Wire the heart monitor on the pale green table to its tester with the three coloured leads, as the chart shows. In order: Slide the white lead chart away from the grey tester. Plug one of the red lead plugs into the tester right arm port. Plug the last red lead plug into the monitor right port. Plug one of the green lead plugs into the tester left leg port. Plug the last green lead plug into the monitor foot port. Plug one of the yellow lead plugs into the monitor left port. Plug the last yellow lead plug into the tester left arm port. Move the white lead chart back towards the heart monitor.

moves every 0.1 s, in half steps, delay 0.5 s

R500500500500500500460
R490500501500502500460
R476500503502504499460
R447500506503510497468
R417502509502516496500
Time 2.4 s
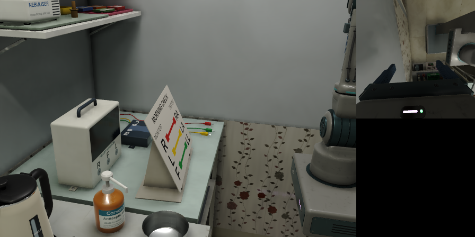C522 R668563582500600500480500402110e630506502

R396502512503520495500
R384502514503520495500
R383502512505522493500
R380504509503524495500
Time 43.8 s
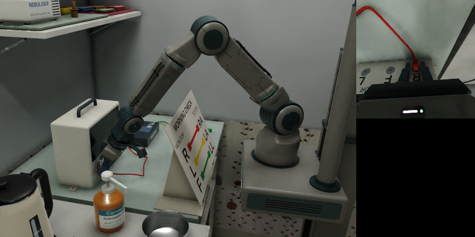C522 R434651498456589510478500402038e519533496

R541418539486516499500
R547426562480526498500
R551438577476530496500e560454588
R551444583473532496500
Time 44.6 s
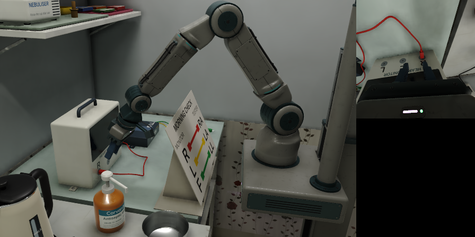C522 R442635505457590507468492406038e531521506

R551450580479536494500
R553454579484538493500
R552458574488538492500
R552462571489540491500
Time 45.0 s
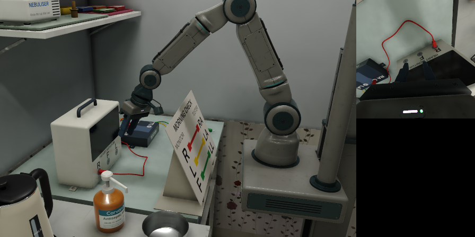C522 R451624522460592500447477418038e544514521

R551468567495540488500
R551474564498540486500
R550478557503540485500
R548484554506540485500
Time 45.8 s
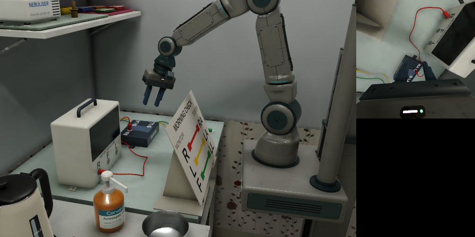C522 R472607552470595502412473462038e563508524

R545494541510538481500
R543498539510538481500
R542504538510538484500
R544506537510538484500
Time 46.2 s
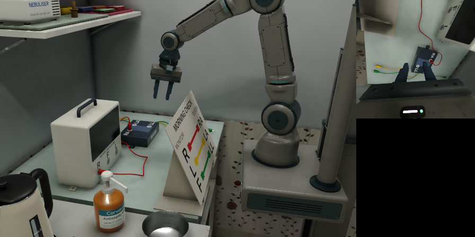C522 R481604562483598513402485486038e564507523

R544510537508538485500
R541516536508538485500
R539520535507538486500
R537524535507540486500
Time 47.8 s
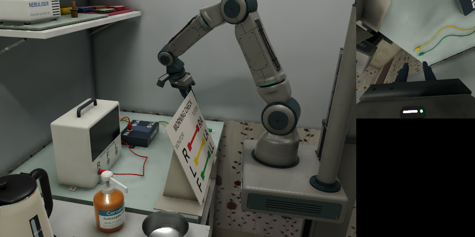C522 R512618591543589517444512582038e544517535

R529542528506540492500
R529542528505542491500
R529542528505542491500
R529542528506540492500
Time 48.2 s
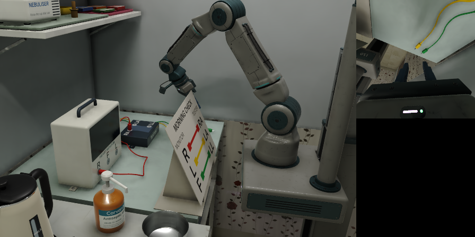C522 R520628597553584505473511596038e535525544

R529540525506538492500e487542547
R526538525506536492500
R521534522505532493500
R517526517503526495500
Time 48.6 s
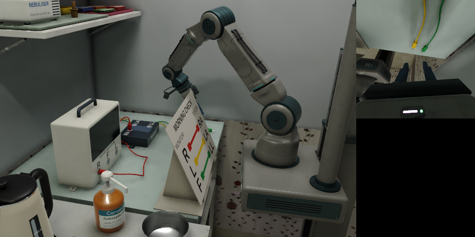C522 R525637603559581492503507600038e528534552

R512520511502518496500
R509514508503512497500
R504508505502506499500
hold
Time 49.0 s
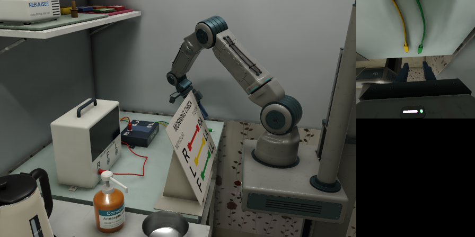C522 R530644607559578481526503596038e526540559

R500500500
hold
hold
R503512500
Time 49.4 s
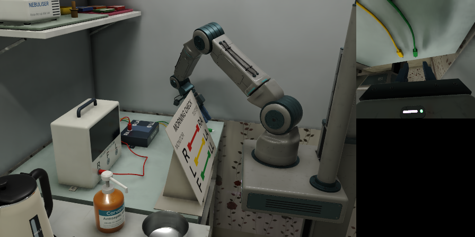C522 R533649610559577474540500592038e525546564

R506528498
R509542495
R509546495
R507536496
R503524497
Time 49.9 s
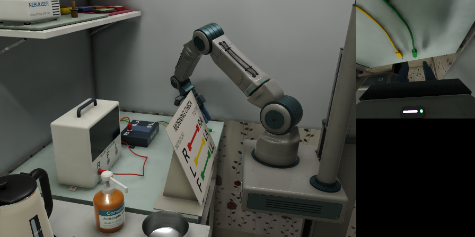C522 R533649611559577474541500591038e525546564

R502510499
hold
hold
R500500500500500500462
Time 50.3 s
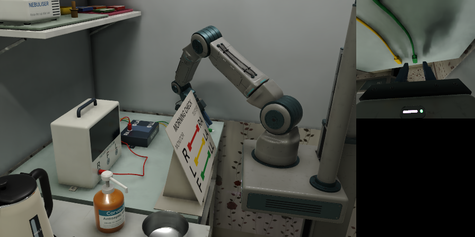C522 R535657610559577474541500591038e523550566

hold
hold
hold
hold
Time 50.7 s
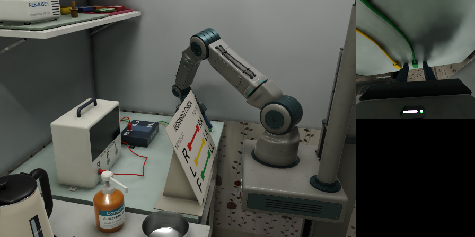C522 R535659610559577474541500591038e523551567

hold
R504486505
R511470509500500503500
R521442516499498506500e536456496
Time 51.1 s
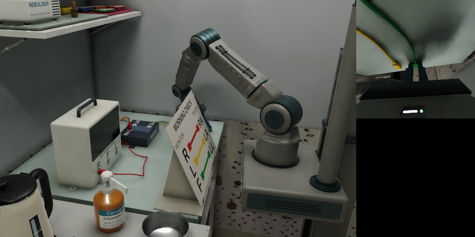C522 R535659610559577474541500591013e523551567

R534420519498494510500
R548406520497492513500
R560406515496492514500
R570410509496490514500
R578416503494488515500
R580422499494490515500
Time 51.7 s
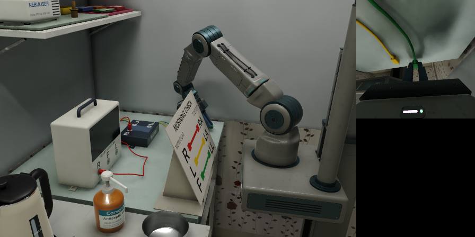C522 R537654611557578474540501592013e526547566

R580428499494490515500
R574434498496490514500
R567438496497492513500
R561442498498494510500
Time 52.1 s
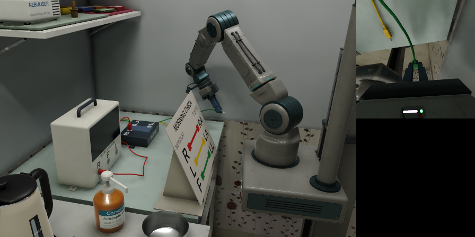C522 R548635615551582476534506594013e539533562

R560446500498494510500
R557448499498492510500
R554450496498494510500
R547456497496494508500
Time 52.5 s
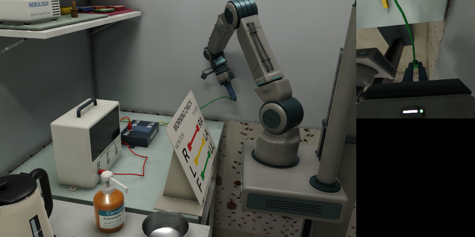C522 R566619615543587477525513596013e556519554

R538466499498496507500
R526476499498498504500
R516484500500498503500
hold
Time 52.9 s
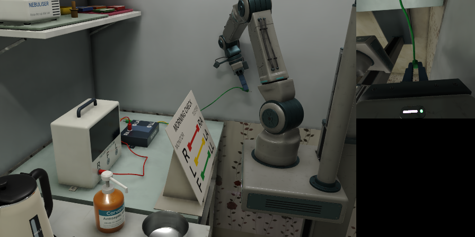C522 R578607615538590477519516597013e565514549

hold
R500500500
hold
hold
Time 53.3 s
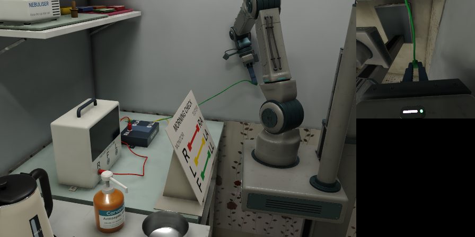C522 R585601614534591477516519597013e568512547

hold
hold
hold
hold
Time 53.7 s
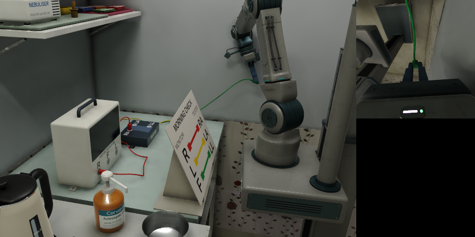C522 R585601615534591477515519597013e568512547

hold
hold
hold
hold
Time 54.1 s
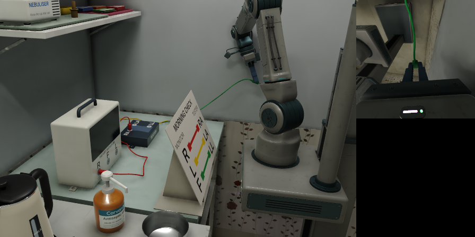C522 R585601615534591477515518597013e568512547

hold
R486504496498498504500
R467508491496492508500
R435516484492486515500
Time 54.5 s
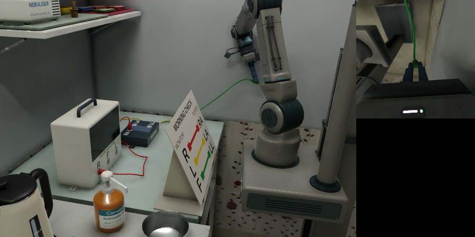C522 R585601615534591477515518597013e568512547

R410522479490480522500e496500498
R393526475488478526500e493500501
R388526471489476527500e488502502
R385528471487474529500e484506506
R383530473487474529500
R386528476486474530500
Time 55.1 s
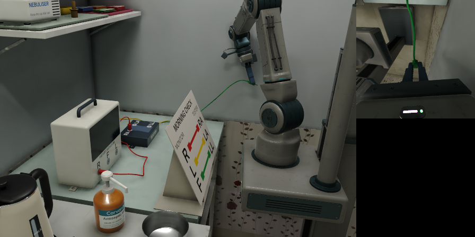C522 R579602613531592476510522597013e568512546

R389526476486474530500
R391526479486474530500
R395526481487474529500
R398526484487474529500
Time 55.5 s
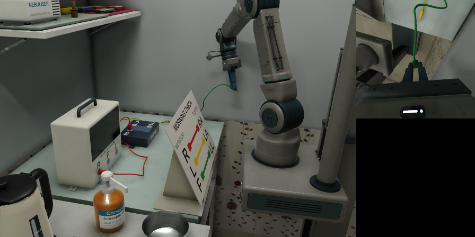C522 R554608607517594472486531594013e564513547

R400524487487474529500
R403524487486476530500
R406524490486474530500
R410522492487474529500e479536546
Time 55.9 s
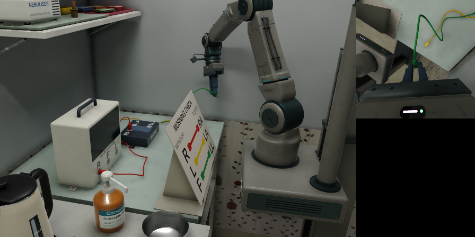C522 R534613602505594465465534587013e560516550

R412522495487474529500
R414522497487476529500
R417522497486476530500
R418520498486474530500
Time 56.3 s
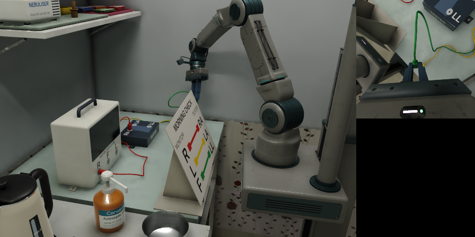C522 R512619598493589455441533574013e553523559

R421520499487474529500
R419524497487476529500
R424528496489476527500
R435534497489478525500
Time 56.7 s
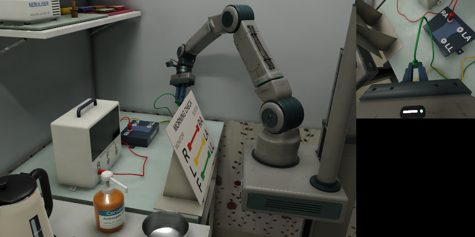C522 R496623597486583447425527561013e549529566

R446538495490482522500
R458540493491486518500
R471536496495490512500
R481526495496492508500
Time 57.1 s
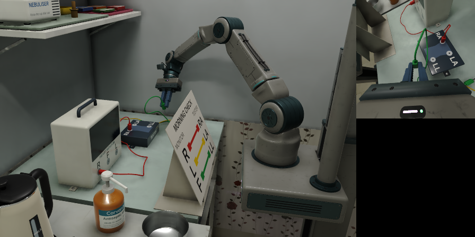C522 R478628596481573435410514542013e541545578

R487518497498496507500
hold
hold
hold
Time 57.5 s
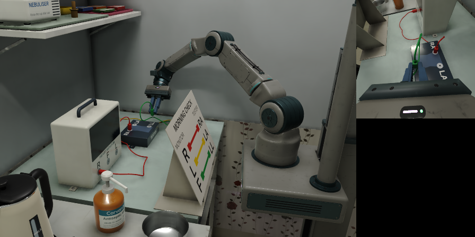C522 R468634595480567428405504531013e537555582

hold
R500488497500494500500
R499474496500488500500
R494452492499480498500
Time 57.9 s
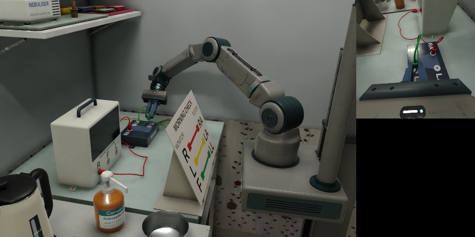C522 R465639595479564426404500527013e535560584

R494436490497474500500
R494434490497474500500
R496444493498478501500
R496460495498484501500
R497476497498490501500
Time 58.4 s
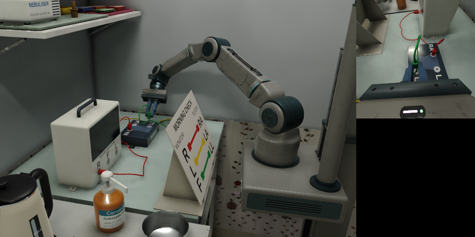C522 R465636595481564426403500524013e534560583

R500488497
hold
hold
hold
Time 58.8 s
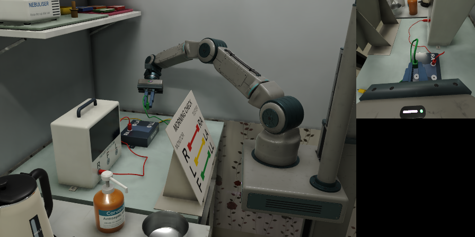C522 R464624593494564423400500508013e530561581

hold
R497514503500496500500
R495530504500492500500
R492552506499488498500
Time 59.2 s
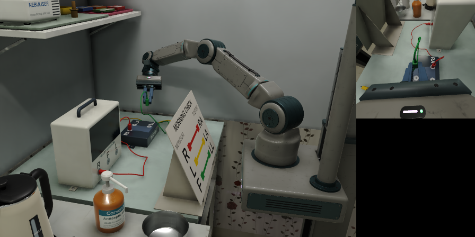C522 R464621592497563422400499503013e530561581

R495566509499484498500
R503566510500484500500
R511554509500488500500
R515534506501492502500
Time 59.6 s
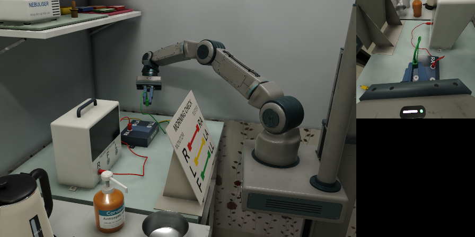C522 R464622593498563422400499501013e529562581

R511522504
R507510502
R503502500
hold
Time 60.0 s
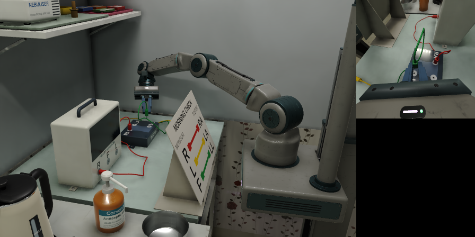C522 R463634594507563422400500491013e524576582

hold
hold
hold
R500504500
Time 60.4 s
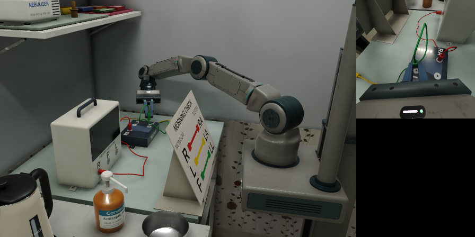C522 R466638595508563423401499489013e524578583

R500510500
R501512502
R501512502
R501512502
R500512500
R498512501
R500512500
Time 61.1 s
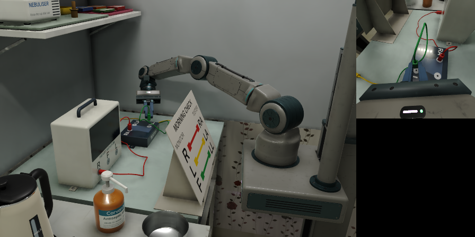C522 R465640595508563423401499489013e524579583

R500514500
R500512500
R500512500
R500514500
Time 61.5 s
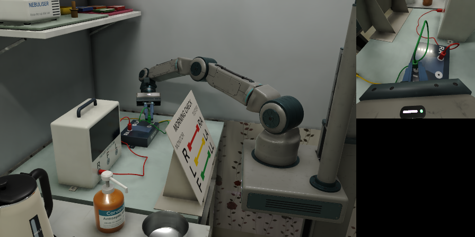C522 R466642595508563423401499489013e523580584

R500516500
R500518500
R500518500
R500520500
